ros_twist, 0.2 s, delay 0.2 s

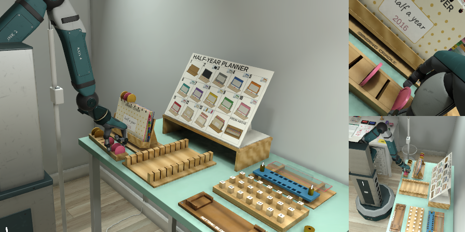R 34 -453 36, -2 0 -100, -6 -100 0, 28, tips 15 17 125, 15 76 126, 7 44 74. Base. Camera -998 163 603, 71 -62 -34, -64 -76 5

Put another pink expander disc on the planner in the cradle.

twist: {linear: {x: 0.000, y: 0.000, z: 0.000}, angular: {x: 0.00, y: 0.00, z: 0.00}}
gripper: {position: 0.011}
thumb: {thumb_x: 0.000, thumb_y: 0.036, thumb_z: -0.001}
index: {index_x: -0.001, index_y: -0.009, index_z: -0.006}
middle: {middle_x: 0.000, middle_y: 0.000, middle_z: -0.005}
cmd_vel: {linear: {x: 0.000, y: 0.000}, angular: {z: 0.00}}
